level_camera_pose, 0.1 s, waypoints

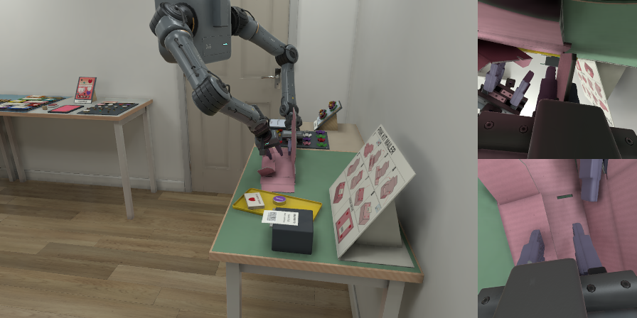R 157 558 1451, 42 79 44, 91 -39 -15, 40. L 235 566 1498, -15 39 -91, 99 -1 -17, 7. Base. Camera 605, 0 37 93, 100 1 0
R539640613542579544591461485040 L559642624485539409599499483007 B500500500

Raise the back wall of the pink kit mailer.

R540643613543579543590460485041 L558642624484539409598500483000 B500501500
